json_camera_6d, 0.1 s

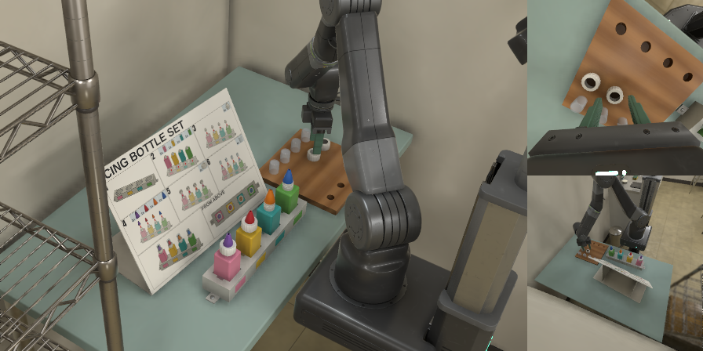R 137 -85 1910, -6 75 65, 8 66 -75, 47. Base. Camera 1242, 6 -75 -65
{"arm": {"position": [0.137, -0.085, 1.910], "rotation": [0.995, -0.004, 0.103, 0.081, 0.658, -0.749], "gripper": 0.047}, "base": [0.000, 0.000, 0.000]}

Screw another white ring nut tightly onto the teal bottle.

{"arm": {"position": [0.136, -0.071, 1.923], "rotation": [0.995, -0.004, 0.103, 0.080, 0.657, -0.749], "gripper": 0.047}, "base": [0.000, 0.000, 0.000]}
